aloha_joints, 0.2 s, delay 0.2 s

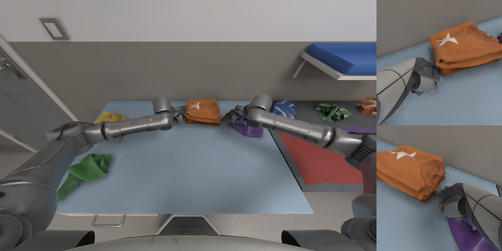R joints 44 62 -58 112 54 -57 69, 630 -238 782, -20 31 -93, 98 -1 -21, 0, tips 27 86 102, 31 117 131, 5 42 72, -11 40 63. L joints 54 39 -66 109 41 -68 89, 630 28 781, -19 -35 -92, -98 -1 21, 0, tips 27 -85 102, 31 -119 131, 6 -44 71, -11 -40 64. Torso joints 643. Base. Head 0 48. Camera 135 -1 1339, 67 0 -75, 0 -100 0
[0.935, 0.688, -1.159, 1.896, 0.723, -1.190, 1.556, 0.00, 0.027, -0.085, 0.102, 0.031, -0.119, 0.131, 0.006, -0.044, 0.071, -0.011, -0.040, 0.064, 0.769, 1.085, -1.010, 1.954, 0.948, -0.996, 1.211, 0.00, 0.027, 0.086, 0.102, 0.031, 0.117, 0.131, 0.005, 0.042, 0.072, -0.011, 0.040, 0.063, 0.643, 0.000, 0.000, 0.000, -0.001, 0.837]

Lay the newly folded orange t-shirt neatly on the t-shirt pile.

[0.937, 0.745, -1.145, 1.946, 0.747, -1.198, 1.524, 0.00, 0.027, -0.085, 0.102, 0.033, -0.118, 0.131, 0.006, -0.043, 0.069, -0.011, -0.040, 0.064, 0.794, 1.136, -0.995, 1.995, 0.996, -1.027, 1.187, 0.00, 0.027, 0.086, 0.102, 0.032, 0.117, 0.131, 0.006, 0.042, 0.070, -0.011, 0.040, 0.063, 0.643, 0.000, 0.000, 0.000, -0.001, 0.837]
